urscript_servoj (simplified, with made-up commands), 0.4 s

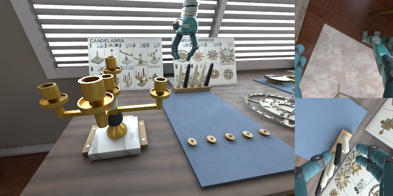R joints 78 77 -61 68 93 -90 2, 532 -480 192, 0 1 -100, 99 13 0, 41, tips 0 -30 145, 12 28 146, -12 28 147. L joints 88 137 -54 120 -55 102 -77, 221 468 397, 0 0 -100, 0 -100 0, 126, tips 0 75 145, 12 -74 147, -12 -74 147. Torso joints 465. Base. Head -34 30. Camera 182 -51 278, 72 -48 -50, -56 -83 0
right: servoj([1.3606, 1.3503, -1.0640, 1.1952, 1.6311, -1.5690, 0.0283])
right: rq_move(173)
right: set_thumb([0.000, -0.030, 0.145])
right: set_index([0.012, 0.028, 0.146])
right: set_middle([-0.012, 0.028, 0.147])
left: servoj([1.5272, 2.3870, -0.9498, 2.0941, -0.9585, 1.7836, -1.3414])
left: rq_move(0)
left: set_thumb([0.000, 0.075, 0.145])
left: set_index([0.012, -0.074, 0.147])
left: set_middle([-0.012, -0.074, 0.147])
set_torso([0.465])
set_base([0.000, 0.000, 0.0000])
set_head([-0.5918, 0.5229])

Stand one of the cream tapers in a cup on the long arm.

right: servoj([1.3555, 1.3497, -1.0630, 1.1788, 1.6279, -1.5673, -0.0077])
right: set_middle([-0.012, 0.028, 0.146])
set_base([0.000, 0.000, 0.0001])
